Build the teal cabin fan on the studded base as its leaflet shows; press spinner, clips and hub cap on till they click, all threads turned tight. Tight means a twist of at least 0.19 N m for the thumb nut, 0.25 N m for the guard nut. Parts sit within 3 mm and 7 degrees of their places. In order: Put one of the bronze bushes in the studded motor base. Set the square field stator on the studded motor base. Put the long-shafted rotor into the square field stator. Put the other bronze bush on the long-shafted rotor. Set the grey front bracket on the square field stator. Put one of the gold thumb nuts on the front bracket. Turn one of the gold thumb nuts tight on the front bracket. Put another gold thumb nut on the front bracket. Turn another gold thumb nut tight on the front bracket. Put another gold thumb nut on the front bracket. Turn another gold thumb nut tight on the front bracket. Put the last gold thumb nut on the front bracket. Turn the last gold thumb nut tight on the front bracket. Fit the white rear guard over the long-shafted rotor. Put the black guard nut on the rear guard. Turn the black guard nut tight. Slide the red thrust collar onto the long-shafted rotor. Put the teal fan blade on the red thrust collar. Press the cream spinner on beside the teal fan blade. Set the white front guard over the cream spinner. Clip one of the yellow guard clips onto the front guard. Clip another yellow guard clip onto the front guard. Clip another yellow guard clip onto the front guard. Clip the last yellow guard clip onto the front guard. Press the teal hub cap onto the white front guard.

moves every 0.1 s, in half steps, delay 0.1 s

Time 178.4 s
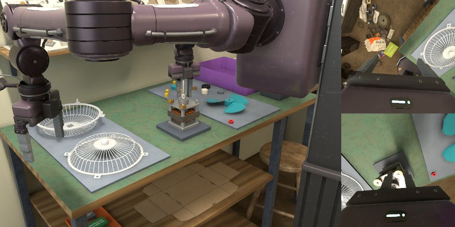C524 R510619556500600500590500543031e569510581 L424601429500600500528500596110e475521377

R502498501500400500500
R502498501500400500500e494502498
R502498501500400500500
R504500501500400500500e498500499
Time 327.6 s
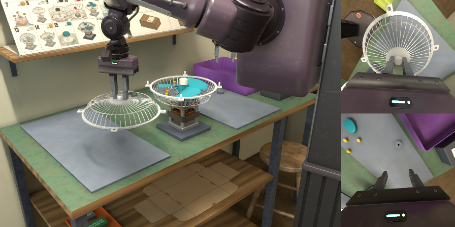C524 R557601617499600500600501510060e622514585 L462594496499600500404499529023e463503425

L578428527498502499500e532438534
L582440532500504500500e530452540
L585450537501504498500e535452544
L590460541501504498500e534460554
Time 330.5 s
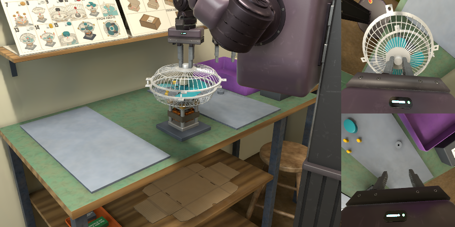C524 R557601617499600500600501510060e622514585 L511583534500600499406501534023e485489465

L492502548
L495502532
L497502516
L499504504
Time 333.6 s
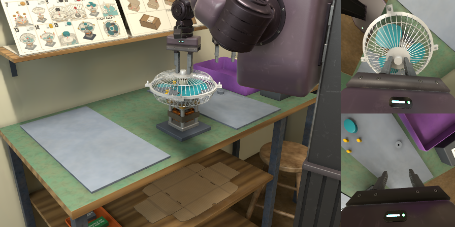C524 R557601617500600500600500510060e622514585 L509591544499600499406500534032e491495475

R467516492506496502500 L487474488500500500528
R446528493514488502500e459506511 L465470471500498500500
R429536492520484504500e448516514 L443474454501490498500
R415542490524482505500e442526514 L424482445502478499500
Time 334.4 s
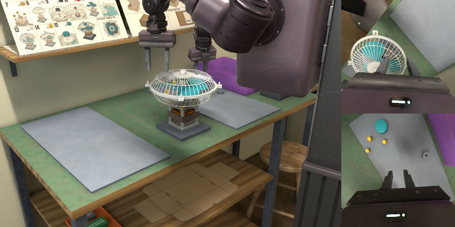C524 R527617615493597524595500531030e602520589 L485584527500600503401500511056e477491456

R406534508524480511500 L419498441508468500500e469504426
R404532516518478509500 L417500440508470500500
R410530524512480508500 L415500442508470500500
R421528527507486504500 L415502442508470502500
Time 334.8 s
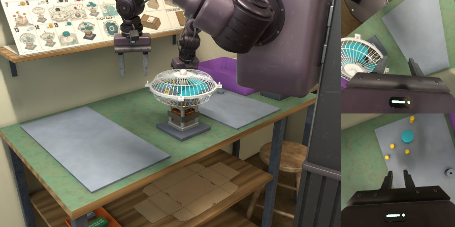C524 R506626618482591536589500546030e586524589 L466584515499600510401500487060e470492438

R441524524502490501500 L415504442508470502500
R466518517 L417506442508470502500
R489510509 L417508442507468504500
R499500504501500502500 L417512442509468505500e494516455
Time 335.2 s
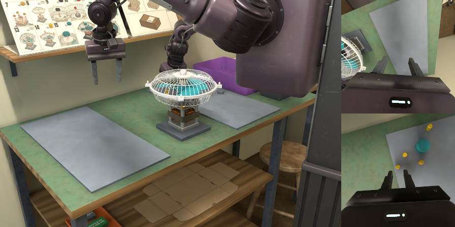C524 R494632622479591536586500551030e574530585 L447586503494599515407500464060e466496422

L416516444509470505500e491530458
L416522446507470506500e489540466
L418532447507468506500e491538474
L418540451507468506500
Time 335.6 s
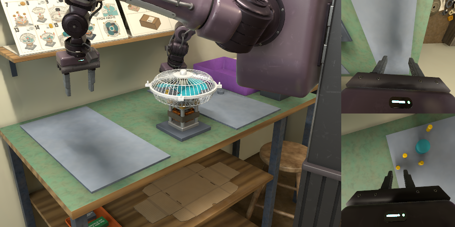C524 R494632623478591536586500551030e574530585 L428590491487597519418500443060e464503411

L424540455507472506500
L431536457505474506500
L447526466503480505500
L467516476503488505500
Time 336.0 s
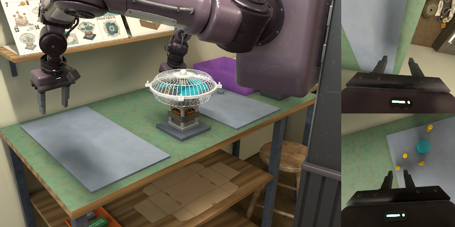C524 R494632623478591536586500551030e574530585 L411599481479596519432500426060e463509407

L485506487501494502500
L495500494
hold
hold
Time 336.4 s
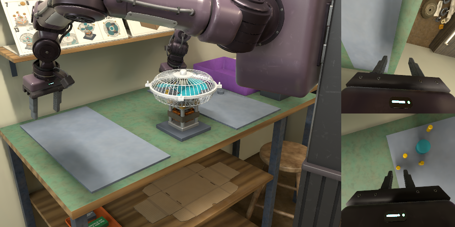C524 R494631623478591536586500551030e574530585 L407601479477596519435500424060e463511406

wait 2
L506498502
hold
L504496501
hold
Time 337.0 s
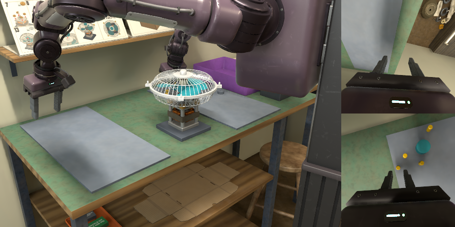C524 R494631623478591536586500551030e574530585 L407601479477596519435500424060e463511406

hold
hold
R499512504
R497526510
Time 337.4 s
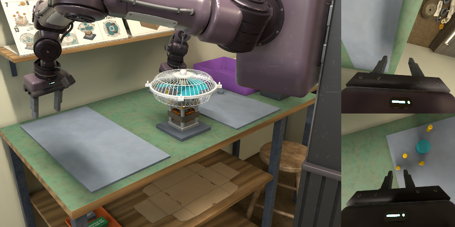C524 R494632623478591536586500551030e574530585 L407600479477596519435500424060e463511406

R494536515
R493540517
R494534513
R495524509
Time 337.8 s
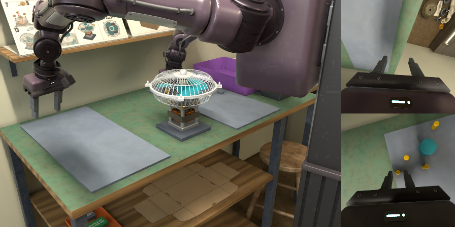C524 R492641626479591536586500551030e569535583 L407601479477596519435500424060e463511406

R499510504
R502500501
hold
R504498499500500500470
hold
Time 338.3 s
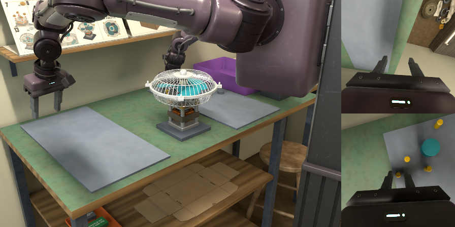C524 R492643627478591536586500551030e567538582 L407600479477596519435500424060e463511406

hold
hold
hold
hold
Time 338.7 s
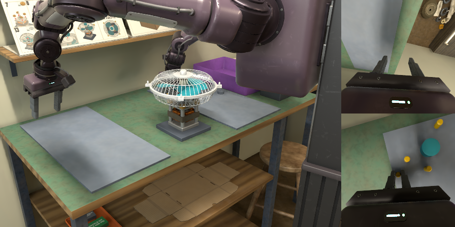C524 R492643627479591536586500551015e567538582 L407601479477596519435500424060e463511406

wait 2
R502486499
R503472497
R514456481500502500500
R526444462500504500500e527460516
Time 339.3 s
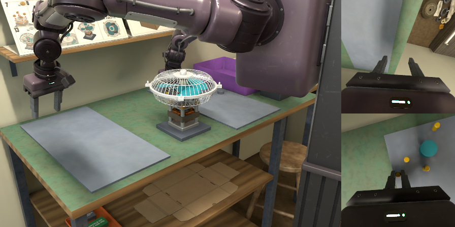C524 R492639627479591536586500551015e568536582 L407601479477596519435500424060e463511406

R535440444500508500500e533454516
R539438430500514500500
R533432428500516500500
R525426434499516498500 L502500499
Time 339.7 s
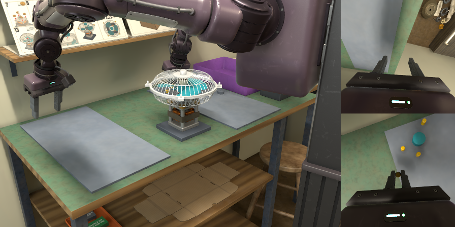C524 R499625613481590538590501544015e577526587 L408600479477596519435500424060e463511406

R515418442499516498500
R507414446499516498500
R501412446501516498500e479456488
R496414443500514500500e464440479
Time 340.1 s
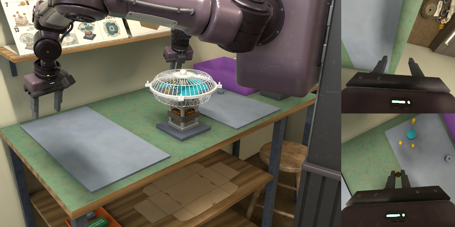C524 R502607601486591540594500533015e580519587 L407601479477596519435500424060e463511406

R494418434498516499500e457426469
R497426426499516498500e452418457
R499438418501516498500e451418448
R501448411501516498500e451422440
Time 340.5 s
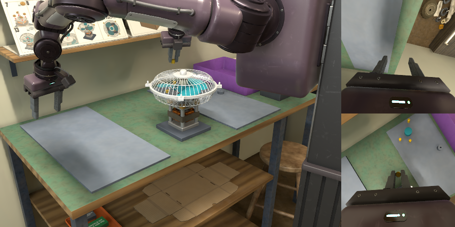C524 R500590586490591541598500522015e573503581 L407601479477596519435500424060e463511406

R505462406498516499500e451428432
R508472402498516499500e451434425
R510482401501516498500e452446423
R511492399500514500500e454460422
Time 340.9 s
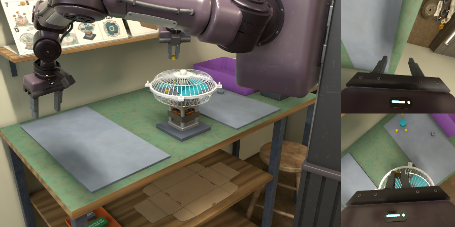C524 R501582565496590542600500510015e564486566 L407600479477596519435500424060e463511406

R511498397498514499500e457470425
R513500398498516499500e460474424
R515504400498516499500e461486428
R515508400498514499500e463492427
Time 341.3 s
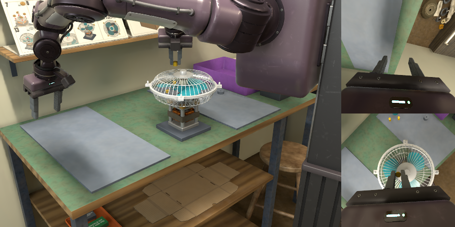C524 R503582542501590543600500498015e554478549 L407601479477596519435500424060e463511406

R515512400500510500500e464500431
R514514402500506500500e463512441
R514518410e465518450
R512520424
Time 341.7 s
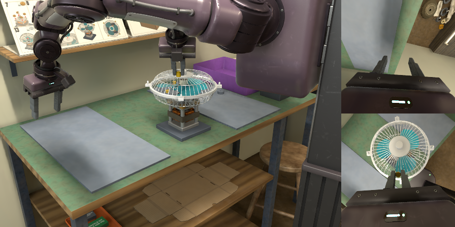C524 R505585519504590543600500491015e547478534 L407601479477596519435500424060e463511406

R509518446
R506514471e480522490
R505508489e487518502
R504502499
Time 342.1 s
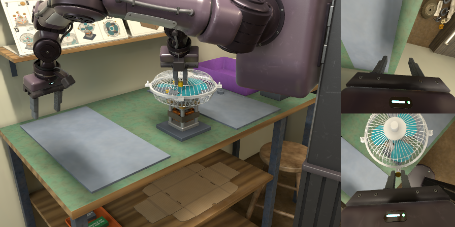C524 R506589509504591542600500491015e541482527 L407601479477596519435500424060e463511406

hold
hold
R504504507
R504512514
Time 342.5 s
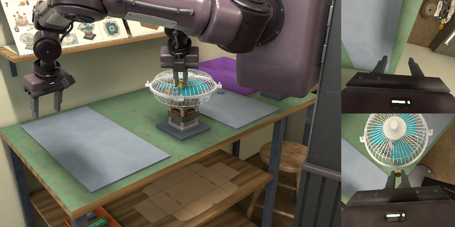C524 R506589509504591542600500491015e541482528 L407601479477596519435500424060e463511406

R504516516
R504514516
R505512510
R503510503
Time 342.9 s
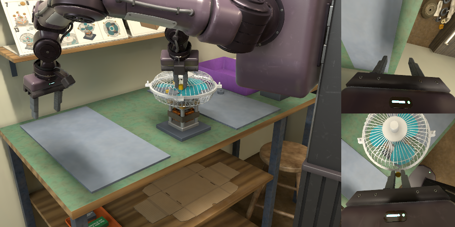C524 R507592512504591542600500491015e540484530 L407601479477596519435500424060e463511406

R502510501
R502510499
R504510499
R504512501
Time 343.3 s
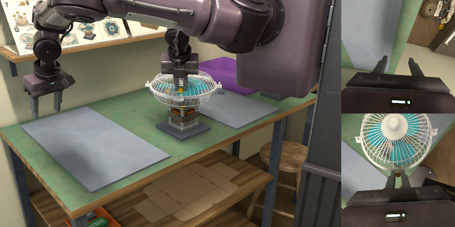C524 R506595512504591542600500491015e539485530 L407601479477596519435500424060e463511406

R504512501
R504510501
hold
hold
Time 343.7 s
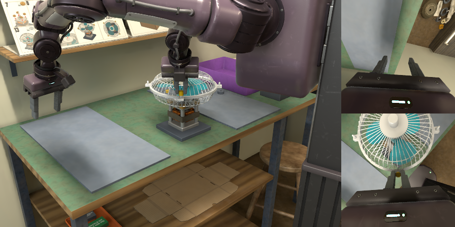C524 R507598512504591542600500491015e538487530 L407601479477596519435500424060e463511406

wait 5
R504504501
R504510501
R504514499
R504514499
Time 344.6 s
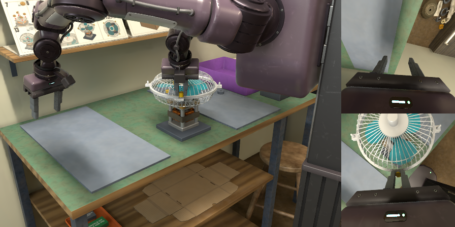C524 R507599512504591542600500491015e537488530 L407601479477596519435500424060e463511406

R504514501
R504518501
hold
hold
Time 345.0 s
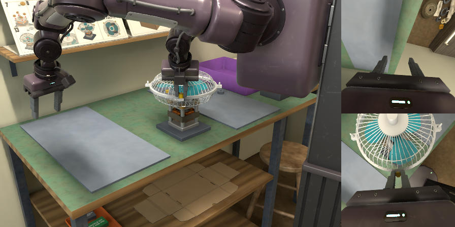C524 R507600512503590543600500491015e537489529 L408600479477596519435500424060e463511406

R504510501
R504504501
R504496501
R504490501
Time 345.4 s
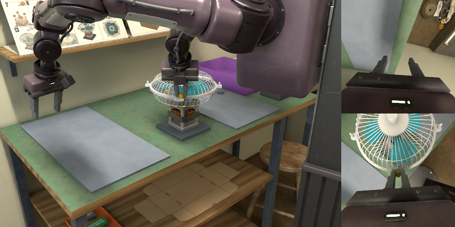C524 R507600512504590543600500491015e537489529 L407601479477596519435500424060e463511407

hold
hold
R504490499502500501510
R504490499502500501509
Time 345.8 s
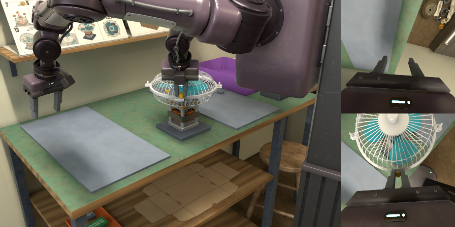C524 R507600512504591542600500492015e537488530 L407601479477596519435500424060e463511406

hold
hold
R504496499
R501490496
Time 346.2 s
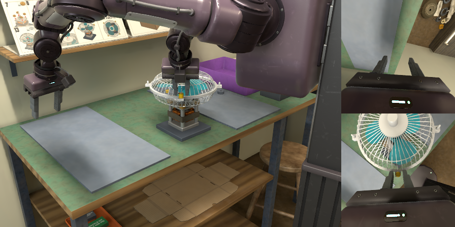C524 R507598512503590543600500492024e537488530 L408600479477596519435500424060e463511406

R502476494500500500506e508486494
R505454504e522470502
R508436521e540452507
R512438553e554444522
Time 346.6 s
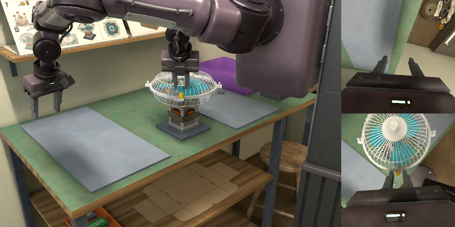C524 R507591513504590543600500492024e540484530 L407601479477596519435500424060e463511406

R516450582e557454542
R518462597e555470556
R516470603e552478557
R516476603500496500500e553484553
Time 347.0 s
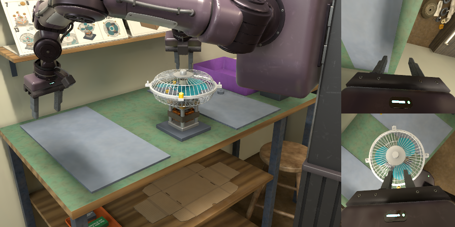C524 R510580531503591542600500492030e553473538 L408601479477596519435500424060e463511406

R516482603500490500500e553494561
R518492603500482500500e554504564
R518502603502474501500e557508562
R516514603502470501500e555528576 L504498501
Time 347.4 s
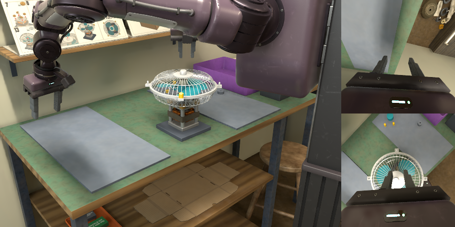C524 R513578554499591542600500502030e566471552 L407601479477596519435500424060e463511406

R517526599500470500500e554546587
R516540596500470500500e556564587
R515550592501470502500e558580586
R515558586501470502500e562594581
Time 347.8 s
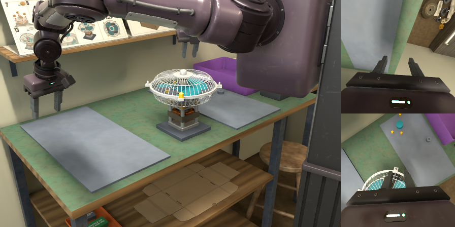C524 R516585576489591540597500526030e580481570 L407601479477596519435500424060e463511406

R512564579502470501500e563600568
R509568578502470501500e562600553
R507570575501470502500e560596538
R503572576501470502500e553590526
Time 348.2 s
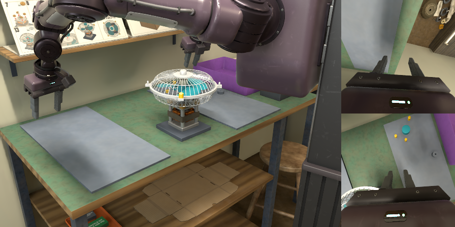C524 R518600594480591537588500547030e595502585 L408600479477596519435500424060e463511406

R498570577502470501500e541580516
R496566578500476500500e520566510
R493562581499486502500e498546506
R487558586
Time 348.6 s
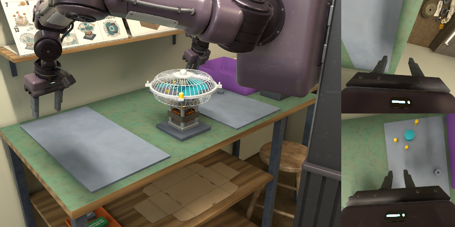C524 R518616612474591532577500563030e604519589 L408600479477596519435500424060e463511406

R481552586501498502500
R479546579e456538502
R480540569
R482530547
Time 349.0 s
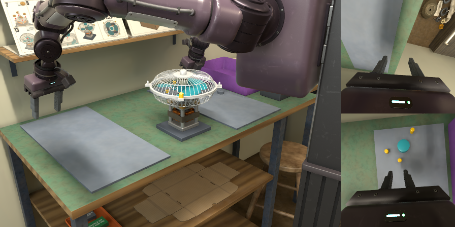C524 R515628631473591532576500565030e598526590 L407601479477596519435500424060e463511406

R484516525
R492506506
R498500499
hold
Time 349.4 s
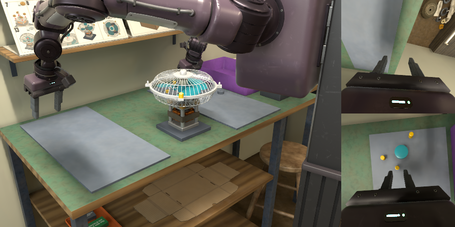C524 R512631636473591532576500565030e592530589 L408601479477596519435500424060e463511406

hold
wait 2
R499498496
hold
hold
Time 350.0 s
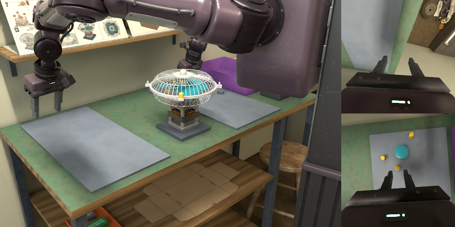C524 R512632636473591532576500565030e592530589 L408601479477596519435500424060e463511406

hold
R498510501
R492524506
R488536511
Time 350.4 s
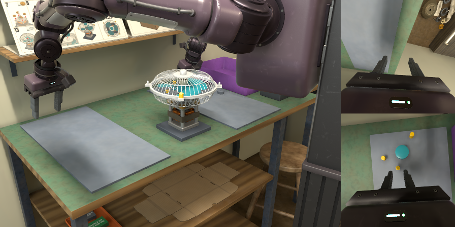C524 R512632636473591532576500565030e591531589 L408601479477596519435500424060e463511406

R488542513
R490536512
R496522507
R499508502
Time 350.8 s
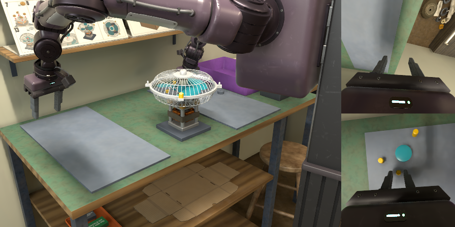C524 R509641639473591532576500565030e584536588 L407601479477596519435500424060e463511406

hold
R502498499
R502500499500500500470
hold
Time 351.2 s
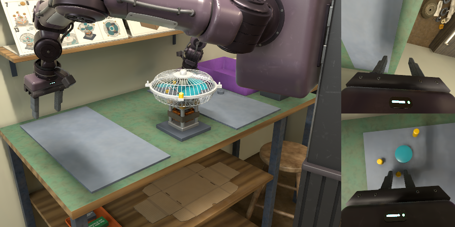C524 R508643640472591532576500565030e584537588 L408601479477596519435500424060e463511406

R501498498
hold
hold
hold
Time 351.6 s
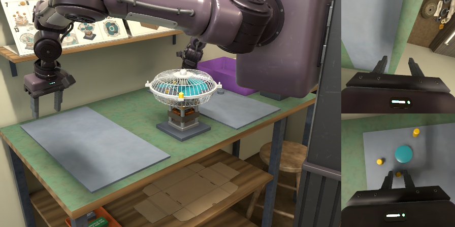C524 R508643640473591532576500565021e583537587 L407601479477596519435500424060e463511406

hold
hold
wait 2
R502484499
R502470494500498500500
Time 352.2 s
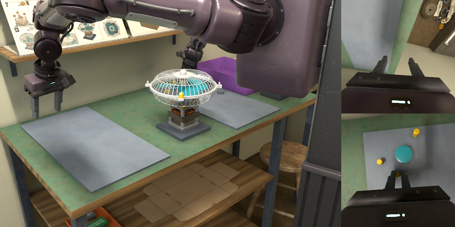C524 R508643640473591532576500565015e583537587 L408601479477596519435500424060e463511406

R503454470500494500500
R502446442500488500500
R500440421500482500500
R499440410500478500500e532462505
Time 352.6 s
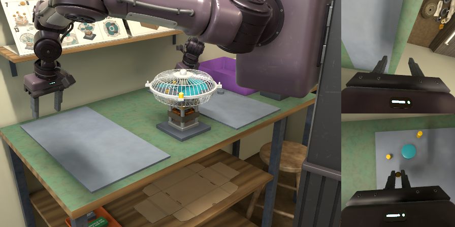C524 R508632631470591530572500570015e590531589 L408601479477596519435500424060e463511406

R494440407498476499500
R490440407498474499500
R486438413500474500500
R481434415500476500500
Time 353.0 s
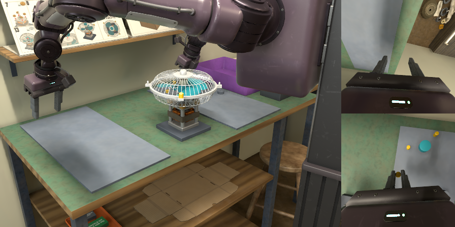C524 R506619611465590524557500582015e598524590 L408601479477596519435500424060e463511406

R476430418498476499500
R470426423498474499500
R466424425500474500500
R462424429501476498500e462464493
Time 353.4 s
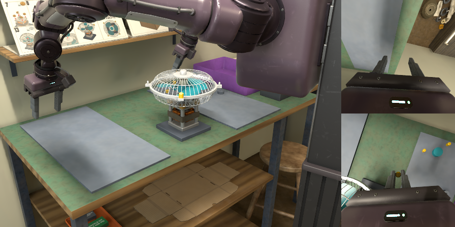C524 R500603593461590517540500592015e599519589 L408601479477596519435500424060e463511406

R461426428498476499500e459460490
R457430425498476499500
R457440419500474500500
R459452413500476500500
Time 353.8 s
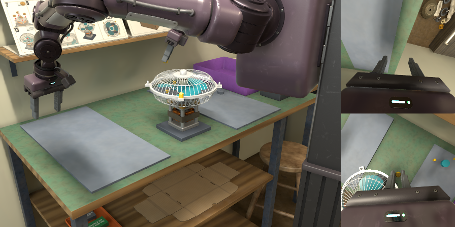C524 R491587577459591509522500597015e592511587 L407601479477596519435500424060e463511406

R463472406500480500500
R466492403500486500500
R472512409499492502500e437494480
R481524422
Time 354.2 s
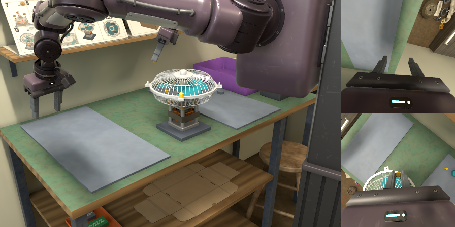C524 R482583556458591504509500600015e580506584 L407601479477596519435500424060e463511406

R490528447
R500524473
R502512492
hold
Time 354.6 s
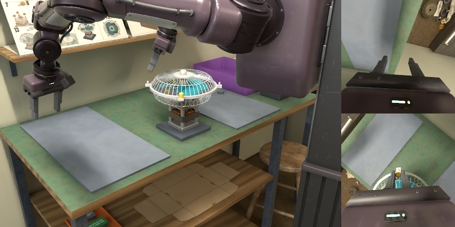C524 R480589546458591503508500600015e571507581 L407601479477596519435500424060e463511406

hold
hold
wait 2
R504498501
R506498502
